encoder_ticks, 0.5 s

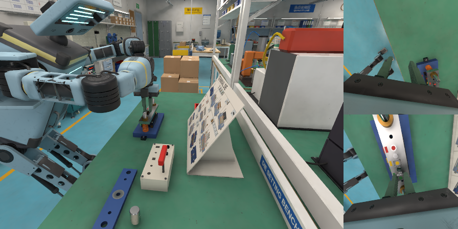R joints 118 30 -84 102 -91 95 -4, 502 -113 111, 0 1 -100, 97 -26 0, 17. L joints 130 44 -89 113 -80 94 115, 463 182 167, 0 -1 -100, 71 -71 1, 45. Torso joints 367. Base. Camera 506 -919 449, 13 90 -42, 99 -14 0
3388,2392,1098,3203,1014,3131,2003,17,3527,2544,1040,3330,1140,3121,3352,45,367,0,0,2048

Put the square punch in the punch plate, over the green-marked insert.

3374,2395,1095,3202,1006,3119,1998,8,3527,2544,1040,3330,1140,3121,3352,45,367,0,0,2048
